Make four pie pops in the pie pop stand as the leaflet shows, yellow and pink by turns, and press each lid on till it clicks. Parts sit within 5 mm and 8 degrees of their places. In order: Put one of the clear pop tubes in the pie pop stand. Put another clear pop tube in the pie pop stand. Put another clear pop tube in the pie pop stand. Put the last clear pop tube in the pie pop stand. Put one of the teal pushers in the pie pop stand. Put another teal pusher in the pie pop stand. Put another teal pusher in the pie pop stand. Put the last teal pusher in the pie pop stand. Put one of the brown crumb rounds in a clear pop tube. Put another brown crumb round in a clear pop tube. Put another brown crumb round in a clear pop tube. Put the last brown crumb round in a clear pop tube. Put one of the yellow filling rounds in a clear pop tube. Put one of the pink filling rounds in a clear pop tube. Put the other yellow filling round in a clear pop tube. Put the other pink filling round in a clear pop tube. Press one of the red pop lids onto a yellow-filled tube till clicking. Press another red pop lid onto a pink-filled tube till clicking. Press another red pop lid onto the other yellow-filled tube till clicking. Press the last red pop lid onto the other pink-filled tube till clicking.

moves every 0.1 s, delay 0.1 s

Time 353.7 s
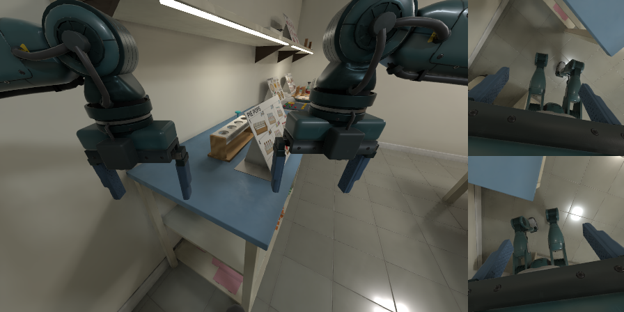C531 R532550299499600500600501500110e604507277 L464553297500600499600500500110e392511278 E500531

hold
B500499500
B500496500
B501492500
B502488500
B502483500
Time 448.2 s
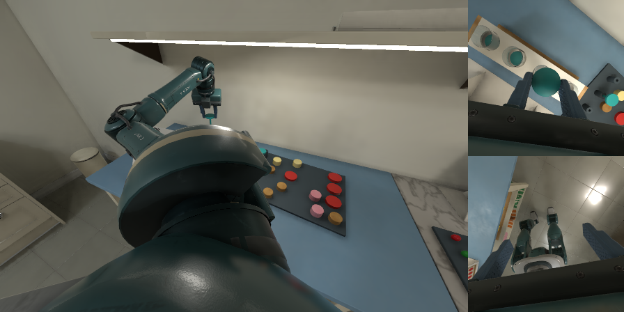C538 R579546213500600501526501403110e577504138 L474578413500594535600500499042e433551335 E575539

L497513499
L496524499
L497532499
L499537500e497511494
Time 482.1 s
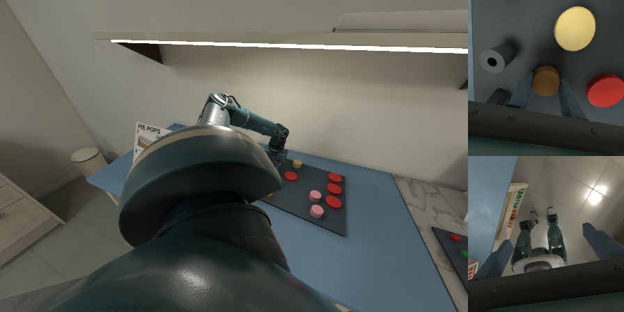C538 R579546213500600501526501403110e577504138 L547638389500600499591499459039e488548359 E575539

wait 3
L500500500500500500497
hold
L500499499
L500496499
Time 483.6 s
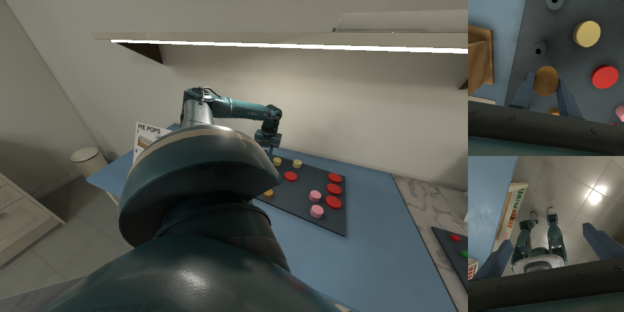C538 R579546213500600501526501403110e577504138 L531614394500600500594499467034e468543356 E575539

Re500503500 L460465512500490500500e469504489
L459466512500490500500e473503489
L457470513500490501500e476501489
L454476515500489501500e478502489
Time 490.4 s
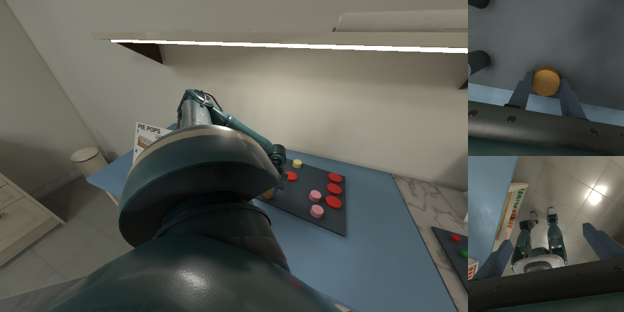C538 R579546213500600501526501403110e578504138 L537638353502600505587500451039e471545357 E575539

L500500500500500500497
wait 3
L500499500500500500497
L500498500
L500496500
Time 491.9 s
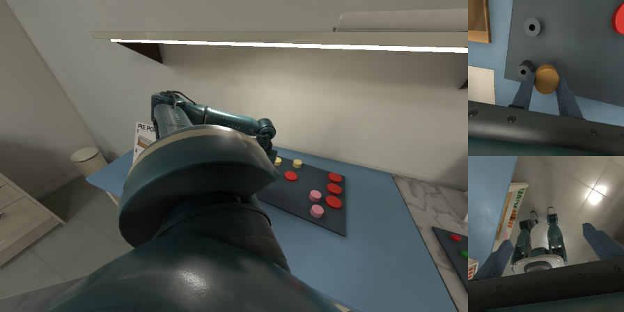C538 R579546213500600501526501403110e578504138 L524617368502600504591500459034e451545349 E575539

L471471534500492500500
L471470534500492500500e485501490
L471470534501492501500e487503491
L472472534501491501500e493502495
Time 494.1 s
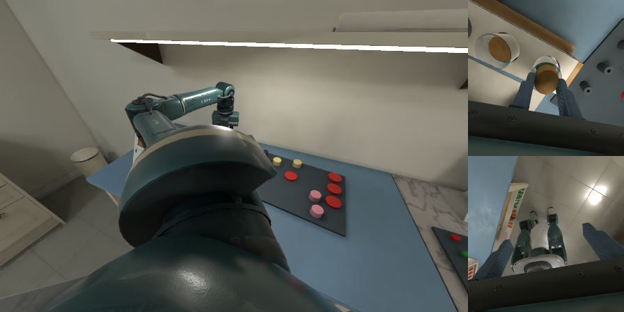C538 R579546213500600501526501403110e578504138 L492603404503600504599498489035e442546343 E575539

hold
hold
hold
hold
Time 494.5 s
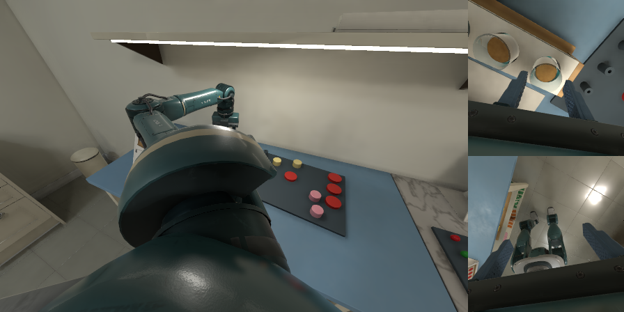C538 R579546213500600501526501403110e578504138 L492603404502600504599498489056e442546343 E575539

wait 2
L500494500
L503487500
L517483499501501500500
L532483499
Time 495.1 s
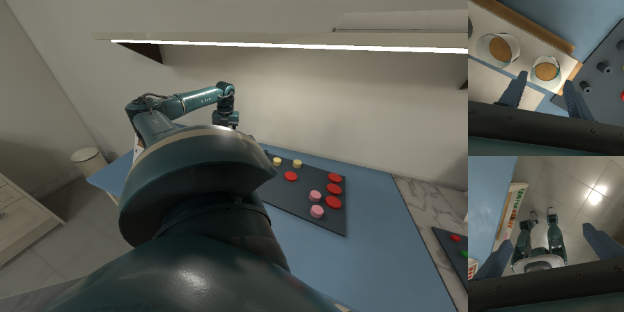C538 R579546213500600501526501403110e578504138 L493599404503600504599498489056e444545344 E575539

L545489499502504499500
L551496498504506499500e526501516
L553504498505507499500
L553509498505507499500
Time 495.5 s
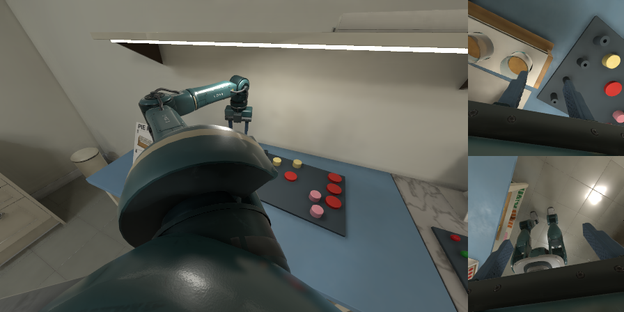C538 R579546213500600501526501403110e578504138 L512595403504600509598498482056e453545351 E575539

L552514498504507500500
L551516498504507499500
L550519498504507499500
L550521498504507498500
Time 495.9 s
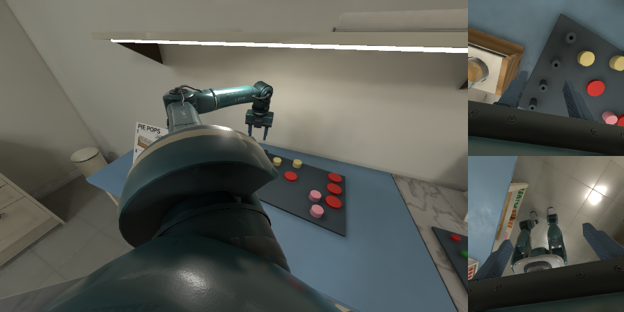C538 R579546213500600501526501403110e577504138 L533601402505599514596499473056e467543356 E575539

L549522498504507498500
L549523498504507499500
L548523497504507499500
L548524497504507498500
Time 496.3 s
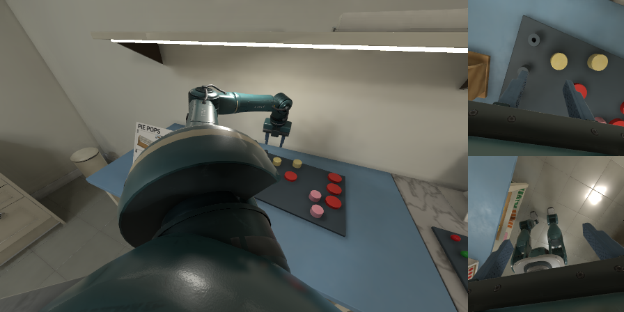C538 R579546213500600501526501403110e578504138 L554610401508598519593499463056e484544359 E575539

L547525498504507498500e541506500
L546526498504506498500e544506498
L544524498504506498500
L539522498504505498500
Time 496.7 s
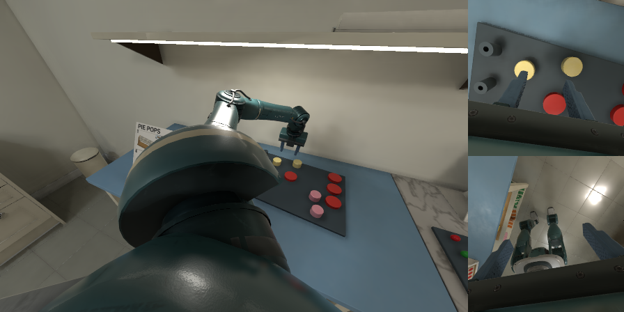C538 R579546213500600501526501403110e578504138 L573620400512596523589499455056e502547358 E575539

L528516499502504499500
L517510500501503499500
L508504500
hold
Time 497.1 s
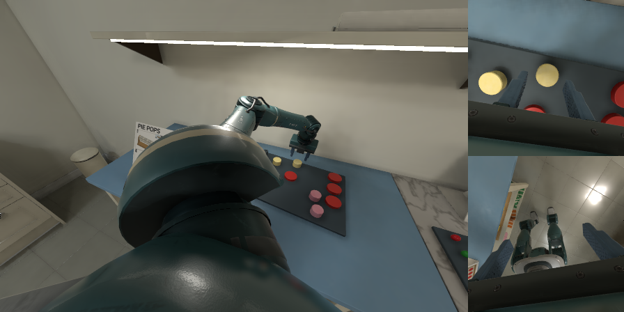C538 R579546213500600501526501403110e577504138 L584626400515596525587499450056e510550356 E575539

hold
hold
L501506502501500500497
L502513504500500500496
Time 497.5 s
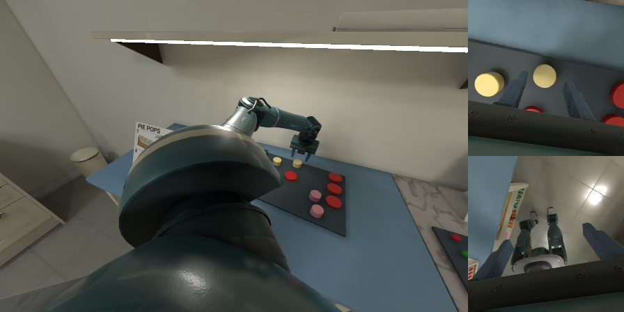C538 R579546213500600501526501403110e578504138 L584627400515595526587499450054e511550356 E575539

L501521503
L500523501500500500497
L499518500
L500509500500500500497
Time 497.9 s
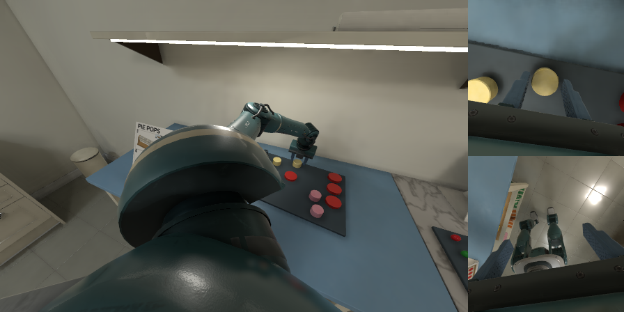C538 R579546213500600501526501403110e577504138 L585635401515595526587500450049e514554355 E575539

hold
L501500500500500500497
L500500500
L500500500500500500497
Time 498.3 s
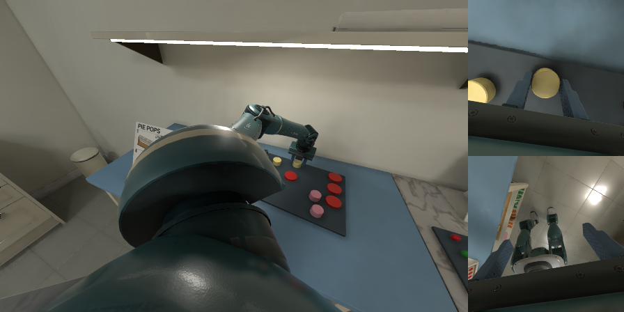C538 R579546213500600501526501403110e578504138 L585636401515596526587500450043e515555354 E575539

hold
L500500500500500500497
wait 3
L500500500500500500497
hold
hold
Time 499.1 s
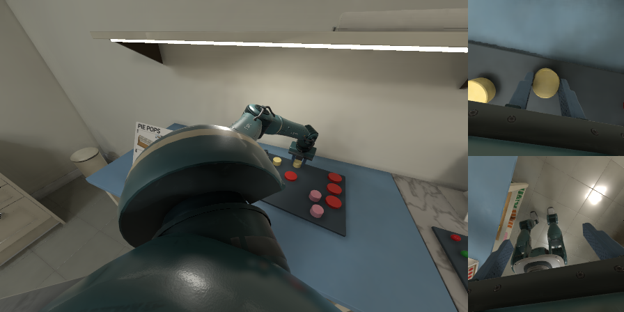C538 R579546213500600501526501403110e578504138 L585636400515596526587500450037e515555354 E575539

hold
L500498500500500500497
L499495500
L496486501
L490477502500499500500
L476470505500498500500
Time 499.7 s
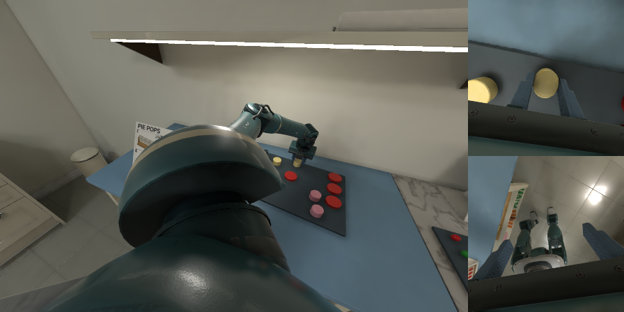C538 R579546213500600501526501403110e577504138 L584632401515596525587500450036e511552356 E575539

L461470507500496500500
L451472509500492500500
L449475509500490500497
L448476509500490500496
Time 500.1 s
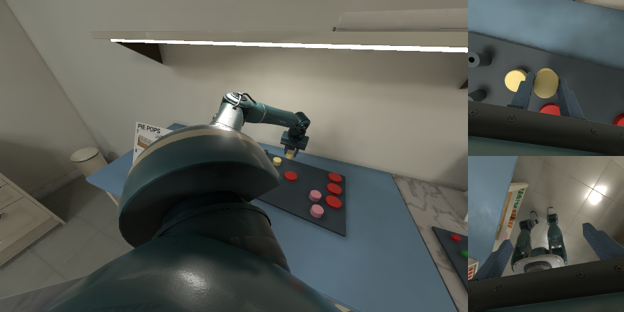C538 R579546213500600501526501403110e578504138 L567621404513595527591500458036e492546359 E575539

L448476509500490500508
L447476510500489500500
L447477510500489500508
L447477510500489500500
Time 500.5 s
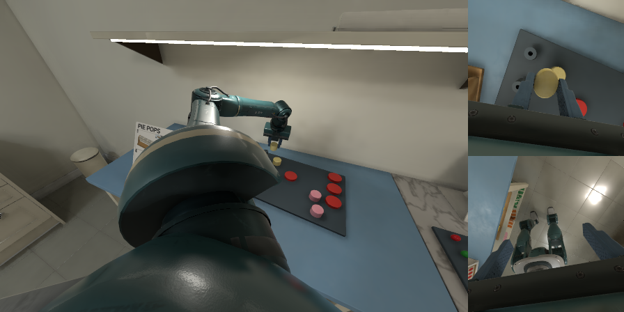C538 R579546213500600501526501403110e578504138 L543610408509595529596499473035e472544357 E575539

L448476509500489501500
L447476509500489501500e465501487
Re500502500 L447477509500490501500e466503486
L446479509500489500500e470503485
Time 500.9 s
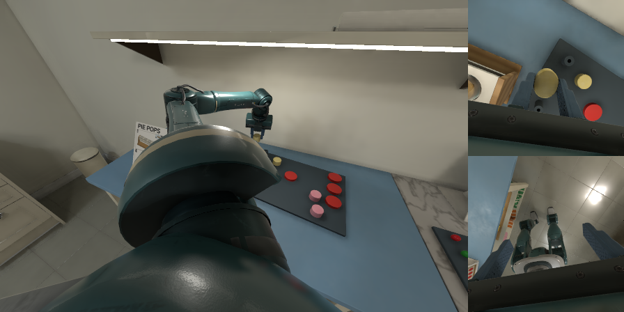C538 R579545213500600501526501403110e577504138 L523601411504595530599500486035e457543352 E575539

L446481509500489500500e472502485
L445486510500489500500
L444490510500489500500
L443494509500489501500
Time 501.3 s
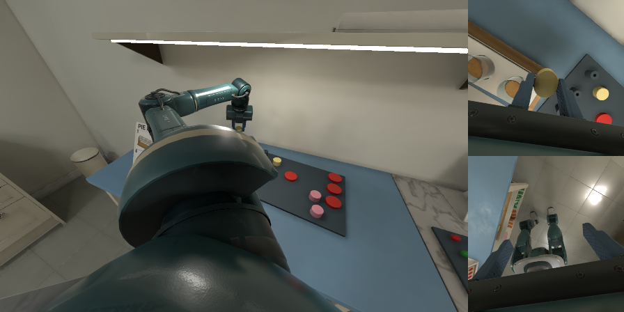C538 R579546213500600501526501403110e578505138 L501594416500595530600499502035e445544346 E575539

L442497509500488501500e480503484
L442499510500488501500e483504486
L443500510500489500500e485501487
L443499510500489500500e488501489
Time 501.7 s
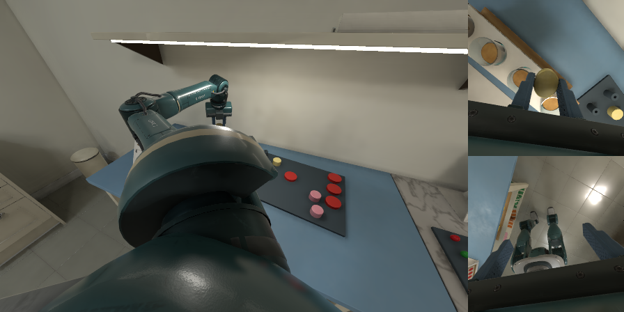C538 R579546213500600501526501403110e578505138 L477594420495596529598500518035e438545340 E575539

L443499509501488500500e490502491
L442500509500488501500
L443502509500489501500
L445502509500489500500
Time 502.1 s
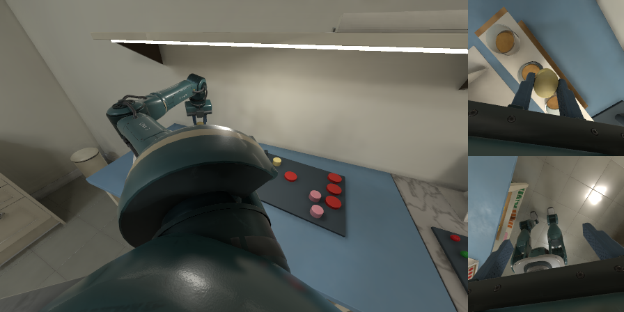C538 R579546213500600501526501403110e578505138 L453594424490596528594500534035e435545337 E575539

L451503508501490500500e500502500
L463502506501493501500e502503503
L477502504500496501500
L490500502
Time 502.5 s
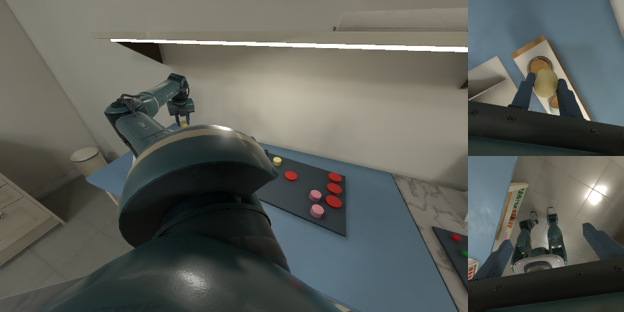C538 R579546213500600501526501403110e578504138 L435595427487595527589500545035e436545338 E575539

L497500501500499500500
hold
L500500500
L500501500
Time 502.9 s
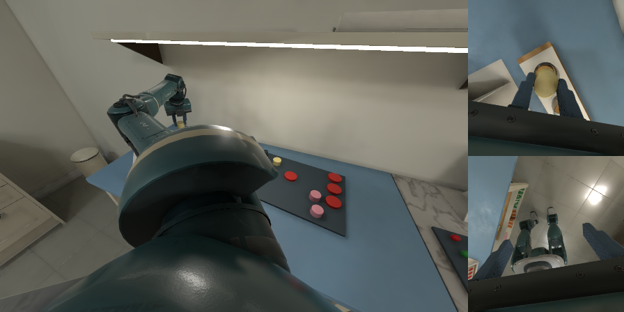C538 R579546213500600501526501403110e578505138 L433595428486596526588500547035e436545338 E575539

L500504501500500499500
L501509503500500497500
L501514503
L500517502499500499500
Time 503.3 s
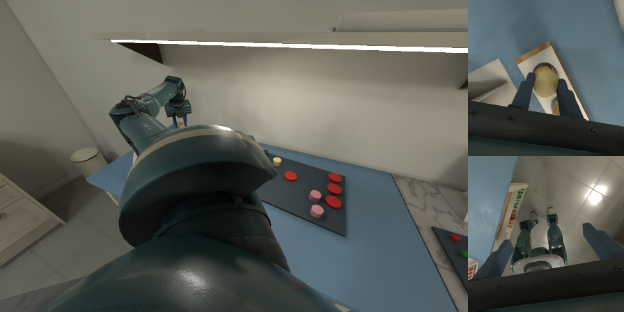C538 R579546213500600501526501403110e578505138 L433599428489596526588498547035e437546339 E575539

L500514501
L500509500500500499522
hold
L499501499500500500500
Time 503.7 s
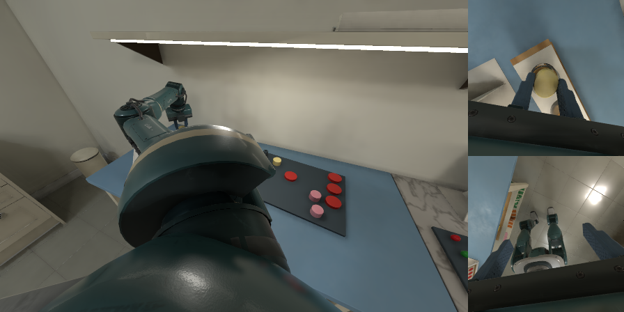C538 R579546213500600501526501403110e578505138 L433603429490596526588497547048e437548339 E575539

hold
hold
hold
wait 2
L501493500
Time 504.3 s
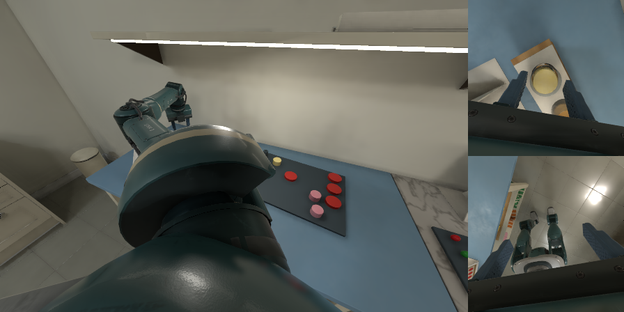C538 R579546213500600501526501403110e578505138 L433603429489596526588497547057e437548339 E575539

L505486498
L518482491500502500500e492497493
L532483484500504500500
L543487479499509500500
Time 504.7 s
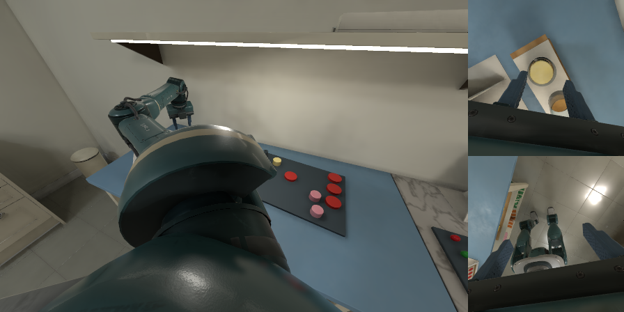C538 R579547213500600501526501403110e578505138 L440597425490596526590497544057e434547336 E575539

L548493475498513500500
L551496474498515499500
L551498474498515499500e495503494
L551498474497515499500e499503499
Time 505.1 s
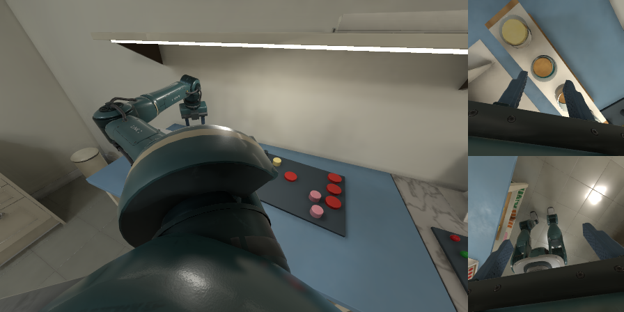C538 R579547213500600501526501403110e578505138 L460594414495597526597498526057e431546332 E575539

L552498474497516499500e501502501
L552499474497516499500e504499505
L552499473498515500500e507499508
L552500473498515500500e508499509
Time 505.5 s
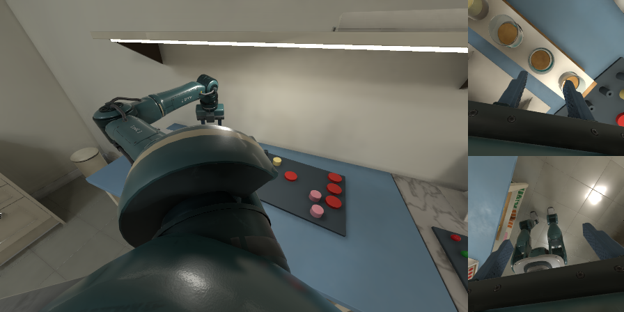C538 R579546213500600501526501403110e578504138 L481592403501597523600499504057e432545334 E575539

L552500474498516500500e510499511
L551502474497516500500e514500514
L551504474497515500500e518500517
L551508475498515500500e519500517
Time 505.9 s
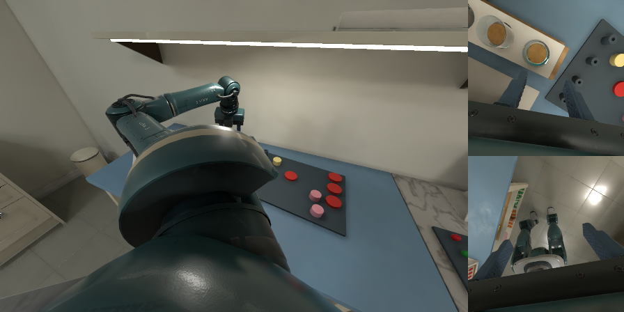C538 R579546213500600501526501403110e578504138 L503593392505598520598499482057e437545339 E575539

L550512475498515500500
L550515475498515500500
L549518474498515500500
L548519475498515501500
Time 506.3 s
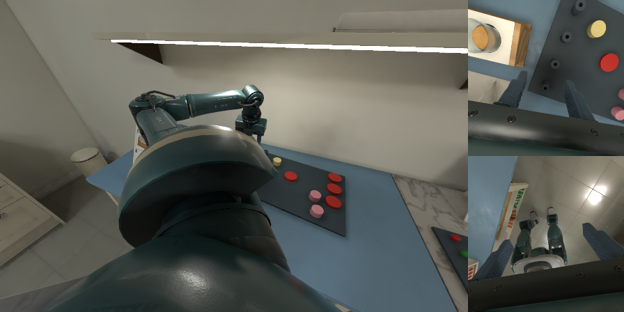C538 R579546213500600501526501403110e578505138 L523599381508598516592499461057e447544347 E575539

L548519475498515501500
L548520475498514501500
L547521475498514500500
L547521476498515500500
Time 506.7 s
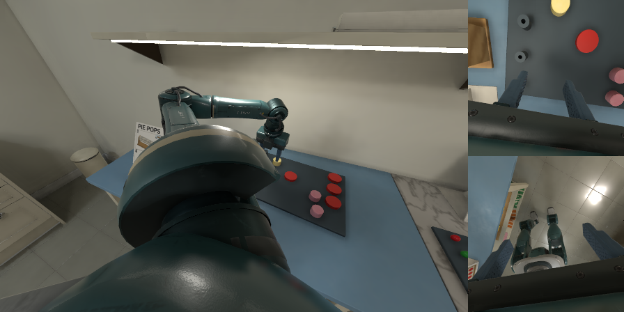C538 R579546213500600501526501403110e578505138 L543607371509599512582499443057e463543355 E575539

L548521476499515501500
L548521475499514501500
L547521475499514501500
L547521475499514501500
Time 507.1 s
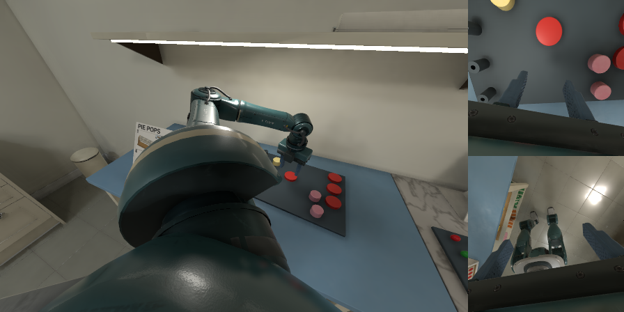C538 R579546213500600501526501403110e578505138 L562616360509599508569500427057e483545359 E575539

L546522475499514501500e552504500
L544521476499514501500
L541518479499513500500
L530515484499509501500
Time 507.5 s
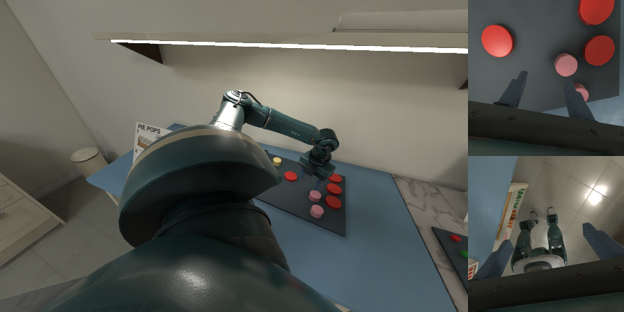C538 R579546213500600501526501403110e578505138 L581624351509599505553500415057e504547358 E575539

L519509490500506500500
L508504496
L502501499
hold
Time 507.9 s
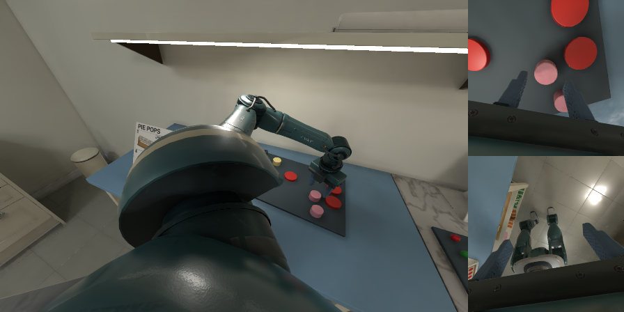C538 R579546213500600501526501403110e578505138 L586627348509599505548500412057e510549357 E575539

hold
L501506500500500500497
L502513501500500500496
L501520500500500500497
L500522500
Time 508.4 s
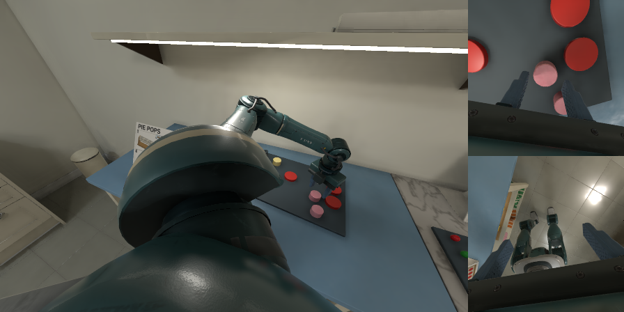C538 R579546213500600501526501403110e578505138 L586630348509599505548500413050e511550356 E575539

L500517500500500500497
L500509501
L500503500500500500497
hold
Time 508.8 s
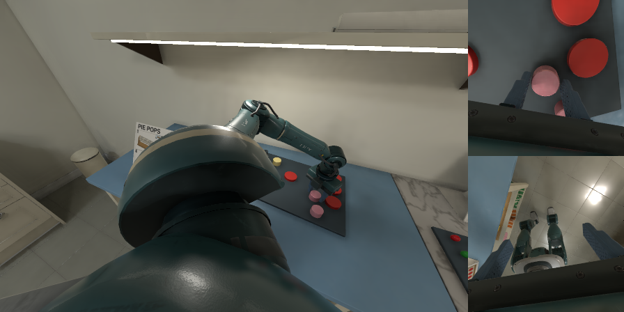C538 R579546213500600501526501403110e578505138 L586636348509599505548500413044e512552356 E575539

L501500500500500500497
hold
L500500500500500500497
hold
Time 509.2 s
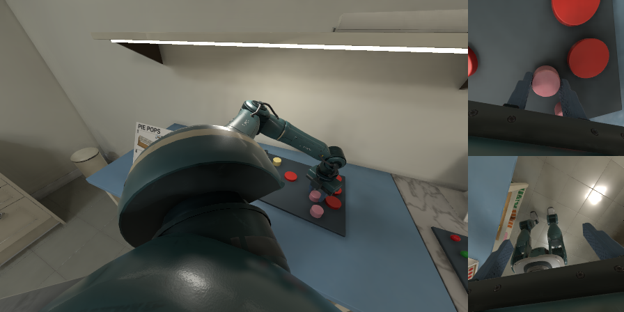C538 R579546213500600501526501403110e578505138 L586637348509599505548500413041e513552355 E575539

hold
hold
L500500500500500500497
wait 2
L500499500
L500498500
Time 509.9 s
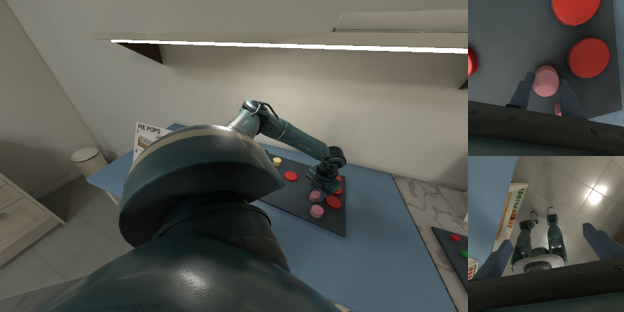C538 R579546213500600501526501403110e578505138 L586636348509599505549500413038e513552356 E575539

L500495500500500500497
L497487501500500500496
L492478504500500500508
L479473512500497500500
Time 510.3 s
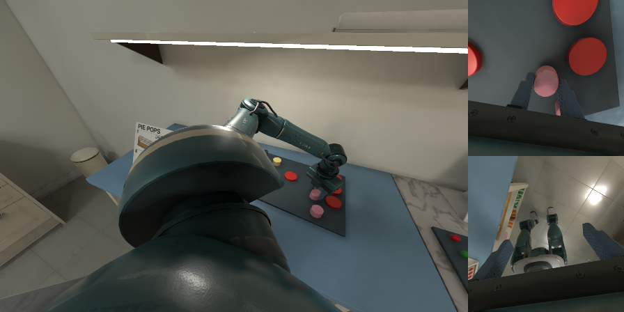C538 R579546213500600501526501403110e578505138 L585631349509599505548500413036e510550357 E575539

L465473519500493500508
L457475524500489500500
L454478526500487500500
L453480526500485501500
